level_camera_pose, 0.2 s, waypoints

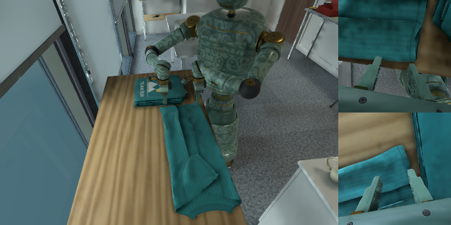R -56 715 900, 0 100 0, -4 0 100, 45. L 139 717 907, 0 100 0, -4 0 100, 45. Base. Camera 1617, -3 68 74, 100 4 0
R486679475500600500496500600045 L535679477500600500496500600045 B500500500

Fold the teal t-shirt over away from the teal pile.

B495477524
